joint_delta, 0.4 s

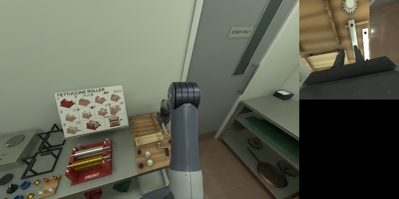R joints 14 46 83 2 47 -21, 545 -112 78, 7 1 -100, 10 -100 -1, 30. Torso joints 568. Base. Camera 26 131 749, 78 -20 -59, -25 -97 0

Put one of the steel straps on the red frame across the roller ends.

R520535484493475530500 B500500500
